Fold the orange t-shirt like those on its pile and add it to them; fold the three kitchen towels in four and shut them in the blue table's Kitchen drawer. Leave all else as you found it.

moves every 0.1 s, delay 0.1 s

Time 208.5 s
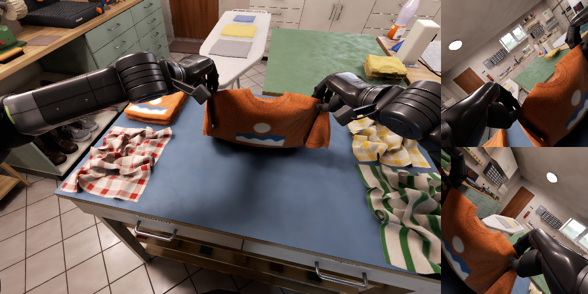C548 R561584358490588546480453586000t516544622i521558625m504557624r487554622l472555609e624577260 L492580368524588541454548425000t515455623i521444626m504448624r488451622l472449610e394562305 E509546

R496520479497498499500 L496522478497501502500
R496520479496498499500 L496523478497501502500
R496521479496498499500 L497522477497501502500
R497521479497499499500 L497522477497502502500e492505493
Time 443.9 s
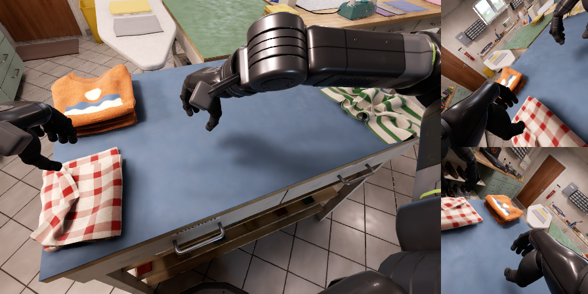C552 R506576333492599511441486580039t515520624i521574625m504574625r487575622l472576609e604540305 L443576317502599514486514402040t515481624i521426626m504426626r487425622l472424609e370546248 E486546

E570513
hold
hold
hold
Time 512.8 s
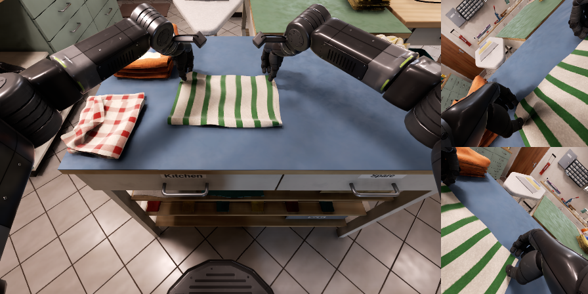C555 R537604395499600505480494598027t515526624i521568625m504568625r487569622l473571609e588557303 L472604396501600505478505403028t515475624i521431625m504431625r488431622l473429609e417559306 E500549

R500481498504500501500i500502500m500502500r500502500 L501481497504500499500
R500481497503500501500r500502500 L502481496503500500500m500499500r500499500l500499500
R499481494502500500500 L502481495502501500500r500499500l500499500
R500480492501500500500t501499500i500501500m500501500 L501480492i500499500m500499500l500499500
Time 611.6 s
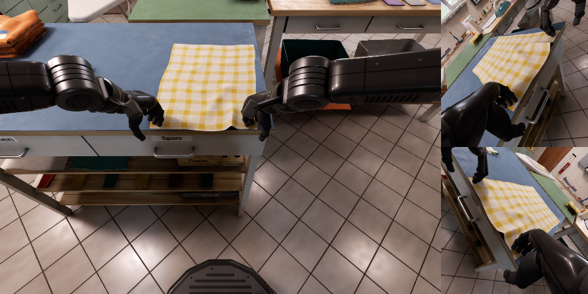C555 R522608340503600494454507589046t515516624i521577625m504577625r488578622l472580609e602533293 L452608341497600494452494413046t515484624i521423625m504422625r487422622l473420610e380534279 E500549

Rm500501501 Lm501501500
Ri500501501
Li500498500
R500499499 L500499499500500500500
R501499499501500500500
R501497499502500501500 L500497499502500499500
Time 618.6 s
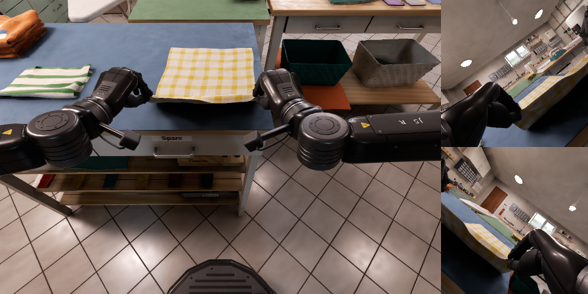C555 R522583350484574565482433572000t515536625i521551626m504551625r487547622l473549610e612549288 L454583351519574564480567429000t514462626i521451625m503449625r488454621l472451609e370553266 E500549

hold
L500499499
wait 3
R501500499 L501500500
hold
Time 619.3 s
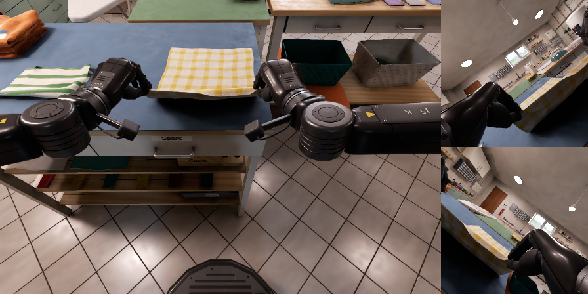C555 R522582350484574565482433572000t515536625i521551626m504551625r487547622l473549610e612549288 L454582351519574564480567429000t514462626i521451625m503449625r488454621l472451609e370553266 E500549

hold
hold
hold
R501485506 L501484506e502489504
R502470513501500500500 L502470513501500500500
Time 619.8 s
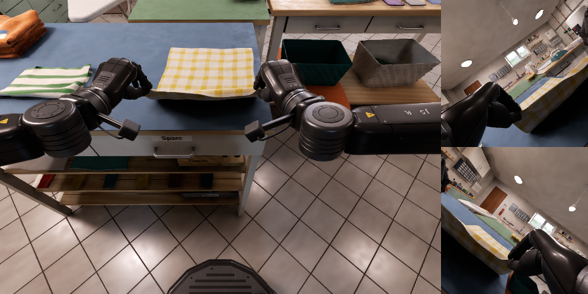C555 R522582350484574565482433572000t515536625i521551626m504551625r487547622l473549610e612549288 L454582351519574564480567429000t514462626i521451625m503449625r488454621l472451609e370552267 E500549

R503459518e499476498 L503459517
R504460516501500501500e499478497 L504460516501500500500
R504460515e500477496 L503459515
R504461514501500501500 L503460514501500500500
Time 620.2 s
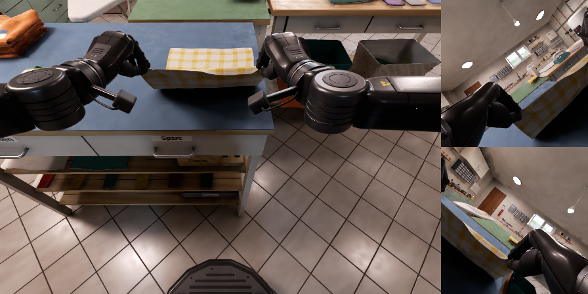C555 R523568357483574566482432571000t515536625i521551626m504551625r487547622l473549610e612540286 L455568358519574565480568429000t514462626i521451625m503449625r488454621l472451609e373545270 E500549

R503460513502500500500 L503460513
R503460511 L503461511502500499500
R503460509e497480496 L502460509e506481505
R502460506501500500500e498479495 L502460507e506479503
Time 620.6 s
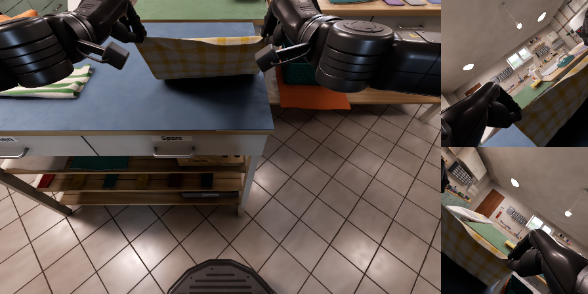C555 R524553362483573567482431570000t515536625i521551626m504551625r487547622l473549610e611533285 L456553363519572566480569430000t514462626i521451625m503449625r488454621l472451609e375538273 E500549

R502459504502500500500e497480495 L502458505502500500500e506480503
R503461503502500501500e498484496 L502461503502500500500e507484502
R503460503503500501500e498484495 L502460503503500499500e506484501
R503460503 L503460502
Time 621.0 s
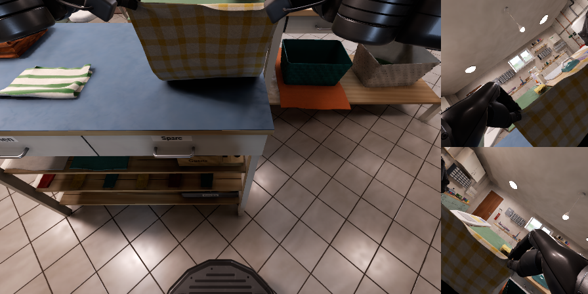C555 R525538365483571568483430569000t515536625i521551626m504551625r487547622l473549610e611526283 L457537366519571568480570432000t514462626i521451625m503449625r488454621l472451609e377531273 E500549

R504460502503500500500 L503461501502500499500
R504459501 L504459501503500500500
R505460500503500501500 L504460501503500500500
R505459500e497484494 L505459501503500500500e510481502
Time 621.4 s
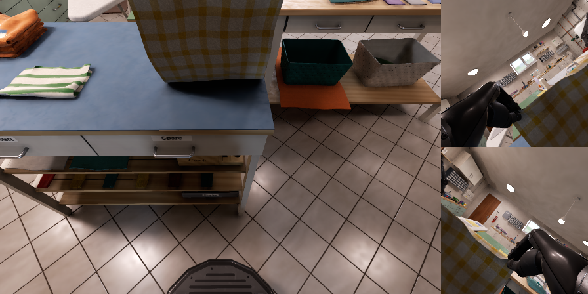C555 R526522366482569570483428567000t515536625i521551626m504551625r487547622l473549610e609520281 L458522367520569570481573434000t514462626i521451625m503450625r488454621l472451609e380525274 E500549

R506461500502500501500e497484493 L506460500502500499500
R506459500503500501500e496484494 L506459499502500499500
R507460499 L506460499502499499500
R506459499503500500500 L506459499503500499500
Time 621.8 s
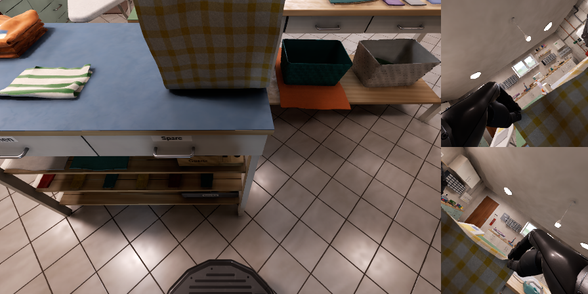C555 R528507367481566572484425564000t515536625i521551626m504551625r487547622l473549610e608515279 L460507368521567571481574436000t514462626i521451625m503450625r488454621l472451609e384517275 E500549

R507460498502500500500 L506460499503500499500
R506462498502500500500 L506461498
R504474497502500501500 L504474497
R502489498 L502488497501500500500
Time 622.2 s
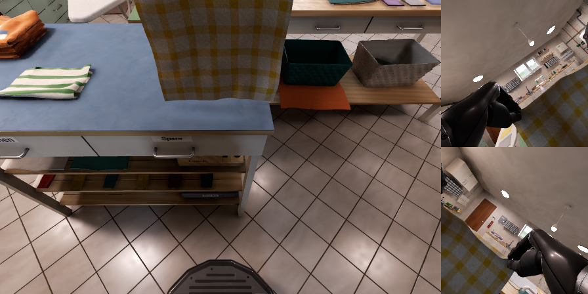C555 R530492366481565574484424563000t515536625i521551626m504551625r487547622l473549610e606511278 L463492368521565573482576438000t514462626i521451625m503450625r488454621l472451609e389512276 E500549

hold
hold
R500499499
hold
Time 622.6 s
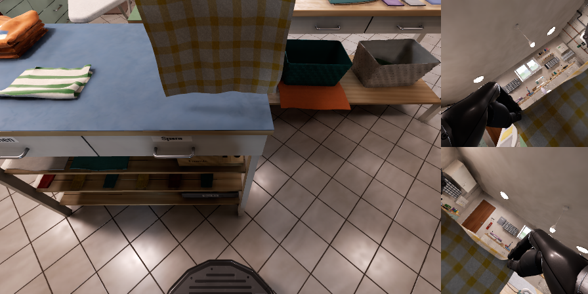C555 R531491366481564574485423562000t515536625i521551626m504551625r487547622l473549610e606511278 L463491368521564574482577438000t514462626i521451625m503450625r488454621l472451609e389512276 E500549

hold
hold
L500499499
hold
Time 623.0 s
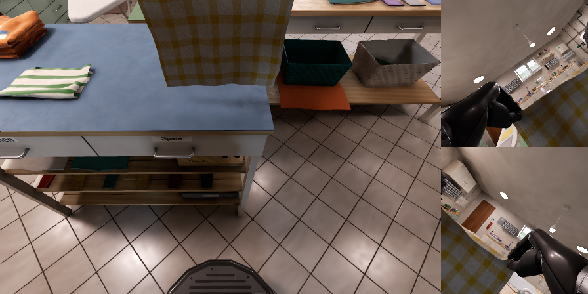C555 R531491366481564575485423562000t515536625i521551626m504551625r487547622l473549610e606511278 L463491367521564574482577438000t514462626i521451625m503450625r488454621l472451609e389512276 E500549

hold
hold
hold
hold
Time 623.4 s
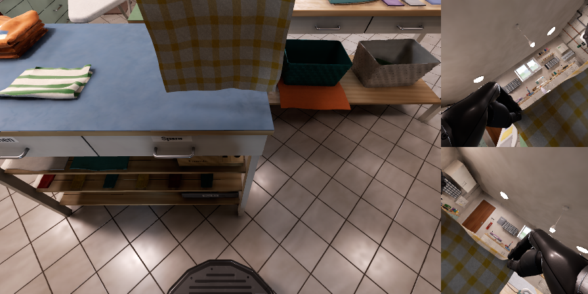C555 R531491366481564574485423562000t515536625i521551626m504551625r487547622l473549610e606511278 L463491368521564574482577438000t514462626i521451625m503450625r488454621l472451609e389512276 E500549

hold
hold
hold
hold
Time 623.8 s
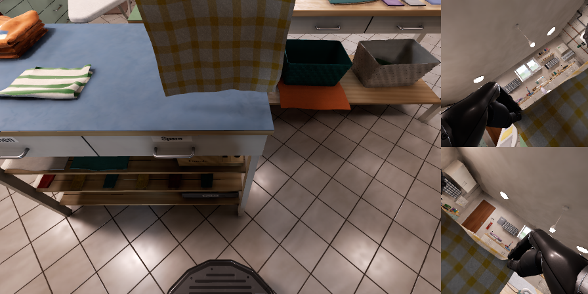C555 R531491366481564574485423562000t515536625i521551626m504551625r487547622l473549610e606511278 L463491368521564574482577438000t514462626i521451625m503450625r488454621l472451609e389512276 E500549

hold
hold
hold
hold
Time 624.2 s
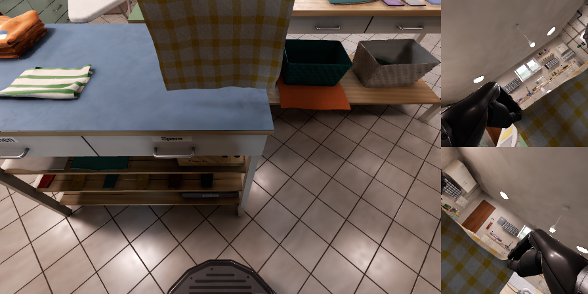C555 R531491366481564574485423562000t515536625i521551626m504551625r487547622l473549610e606511278 L463491368521564574482577438000t514462626i521451625m503450625r488454621l472451609e389512276 E500549

hold
hold
hold
hold
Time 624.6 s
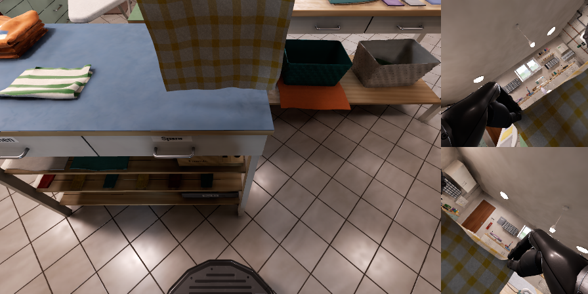C555 R531491366481564574485423562000t515536625i521551626m504551625r487547622l473549610e606511278 L463491368521564574482577438000t514462626i521451625m503450625r488454621l472451609e389512276 E500549

hold
hold
hold
hold
B500499502
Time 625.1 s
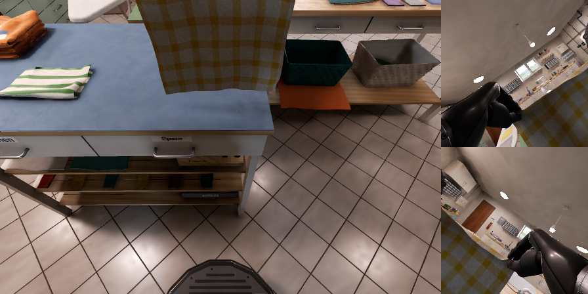C555 R531491366481564574485423562000t515536625i521551626m504551625r487547622l473549610e606511278 L463491368521564574482577438000t514462626i521451625m503450625r488454621l472451609e389512276 E500549

B501497508
B503495517
B505491527
B507488537
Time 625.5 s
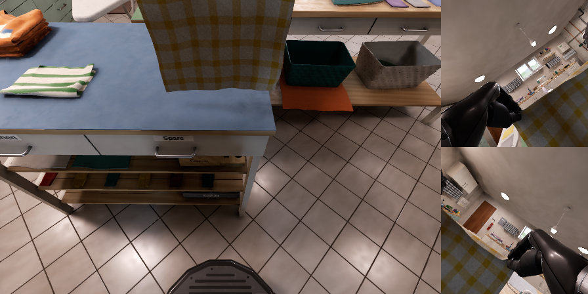C555 R531491366481564575485423562000t515536625i521551626m504551625r487547622l473549610e606511280 L463491368521564574482577438000t514462626i521451625m503450625r488454621l472451609e389512276 E500549

B509485547
B511482555
B512479563
B513478569
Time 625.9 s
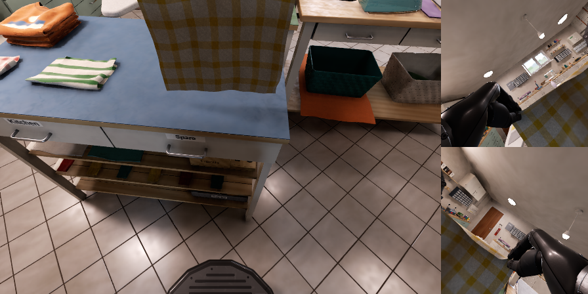C555 R531491367481564574484423562000t515536625i521551626m504551625r487547622l473549610e606511281 L463491368521564574482577438000t514462626i521451625m503450625r488454621l472451609e389512274 E500549

B514477575
B515475580
B516473584
B517473585
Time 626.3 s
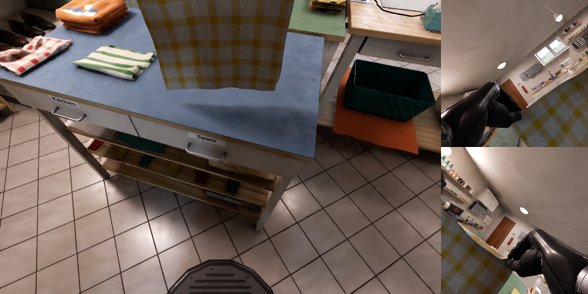C555 R531491367481564574484423562000t515536625i521551626m504551625r488547622l473549610e606511282 L463491368521564574482577438000t514462626i521451625m503450625r488454621l472451609e389512274 E500549

B517473586
B517473586
B516473586
B516474582
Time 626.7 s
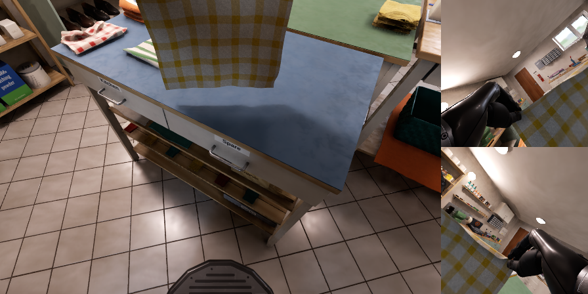C555 R531491367481564574485423562000t515536625i521551626m504551625r488547622l473549610e606511282 L463491368521564574482577438000t514462626i521450625m503450625r488454621l472451609e388512274 E500549

B515475579
B514476574
B513478568
B512481560
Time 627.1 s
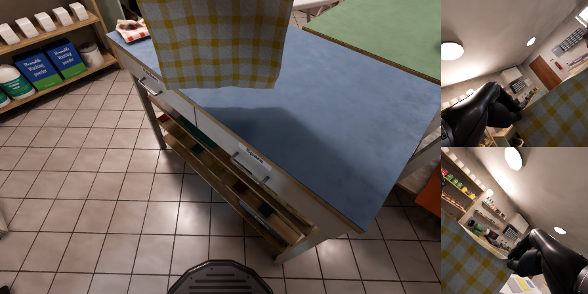C555 R531491366481564574485423562000t515536625i521551626m504551625r488547622l473549610e606511281 L463491368521564574482577438000t514462626i521450625m503450625r488454621l472451609e388512274 E500549

B510483553
B508485545
B506488535
B505492525
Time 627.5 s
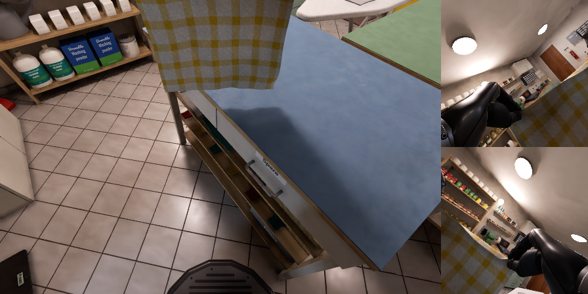C555 R531491366481564574485423562000t515536625i521551626m504551625r488547622l473549610e606511279 L463491368521564574482577438000t514462626i521450625m503450625r488454621l472451609e388512275 E500549

B503496515
hold
hold
hold
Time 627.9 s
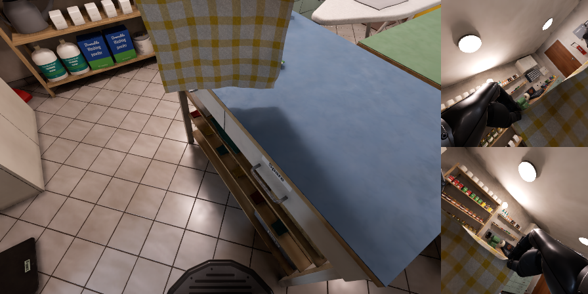C555 R531491366481564574485423562000t515536625i521551626m504551625r488547622l473549610e606511277 L463491367521564574482577438000t514462626i521450625m503450625r488454621l472451609e388512276 E500549

hold
hold
hold
hold
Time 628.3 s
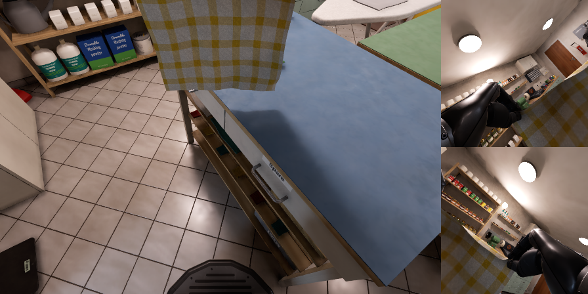C555 R531491366481564575485423562000t515536625i521551626m504551625r488547622l473549610e606511278 L463491368521564574482577438000t514462626i521450625m503450625r488454621l472451609e389512276 E500549

hold
hold
hold
hold
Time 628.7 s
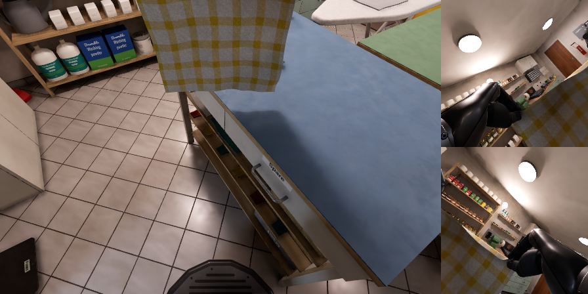C555 R531491366481564574485423562000t515536625i521551626m504551625r488547622l473549610e606511278 L463491368521564574482577438000t514462626i521450625m503450625r488454621l472451609e389512276 E500549

hold
hold
hold
hold
hold
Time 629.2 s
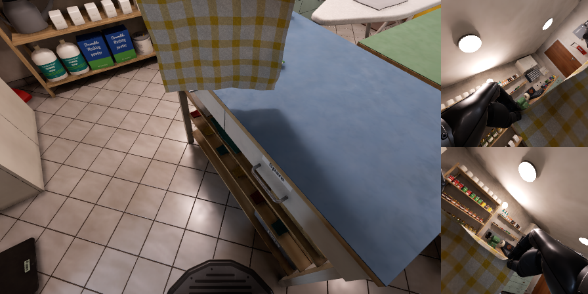C555 R531491366481564574485423562000t515536625i521551626m504551625r488547622l473549610e606511278 L463491368521564574482577438000t514462626i521450625m503450625r488454621l472451609e389512276 E500549

hold
hold
hold
hold
hold
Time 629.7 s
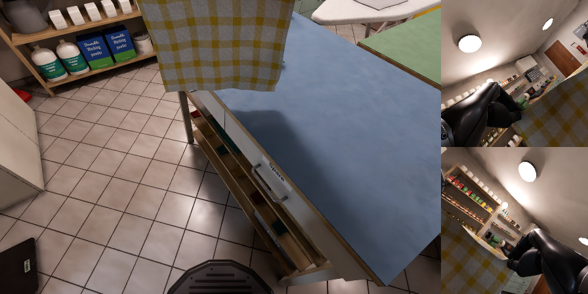C555 R531491366481564574485423562000t515536625i521551626m504551625r488547622l473549610e606511278 L463491368521564574482577438000t514462626i521450625m503450625r488454621l472451609e389512276 E500549

R506500504500498500500 L508500497500498500500
R512501509500496500500 L516501496500497500500
R518502513500495500500 L522501495500496500500
R519501513500494500500 L522501496500495500500
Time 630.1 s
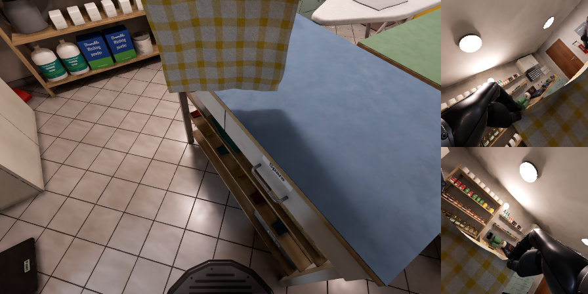C555 R534492370478564573482423561000t515536625i521551626m504551625r488547622l473549610e608513278 L468492367519564574484577438000t514462626i521450625m503450625r488454621l472451609e392510278 E500549

R518501512500494500500 L521501496499495500500
R515501512499494500500 L521501495499496501500
R515501512500495500500 L520501495500496500500e517488505
R515501512500495500500 L520501495500495500500e518488505
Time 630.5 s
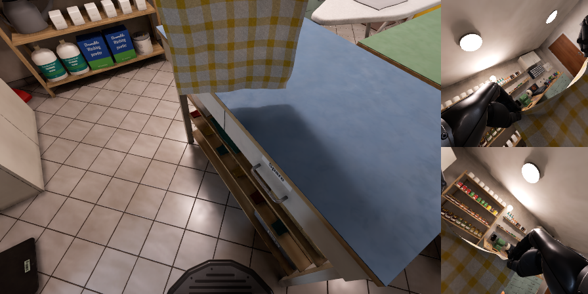C555 R540493375472565571477424561000t515536625i521551626m504551625r488547622l473549610e610516278 L476493366514565575488576436000t514462626i521450625m503450625r488454621l472451609e398507281 E500549

R516501512500495500500 L520501495500495500500
R516500512500494500500 L520501495499496501500
R516501513500494500500 L520502495499496500500
R515502513500495499500 L519501496500495500500
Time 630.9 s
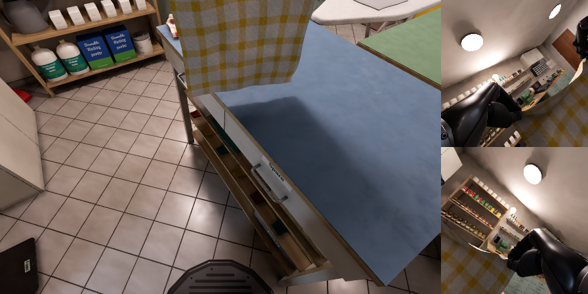C555 R546494380467565569472424559000t515536625i521551626m504551625r488547622l473549610e611520279 L483494364510566575492575435000t514462626i521450625m503450625r488454621l472451609e405503283 E500549

R515501513499495499500 L520501496500495500500
R515501512499495499500 L519501496500495500500
R515501512500494500500 L519502495499496500500e522490503
R514502512500494500500 L519501495500496500500
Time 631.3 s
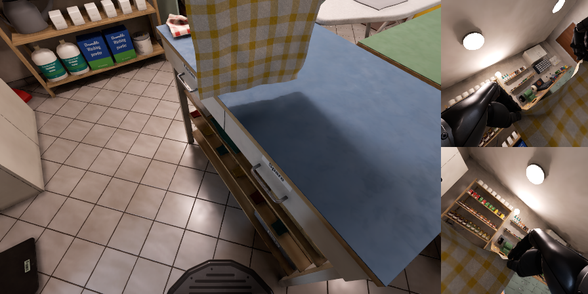C555 R553495385463566565467425557000t515536625i521551626m504551625r488547622l473549610e609523282 L491495363505566575496575434000t514461626i521450625m503450625r488454621l472451609e414500286 E500549

R514501512500494500500 L519501495500496500500
R514501512500495499500 L520501495500495500500
R515501513500495499500 L519502495499495500500
R515501513500495499500 L519501495499496500500
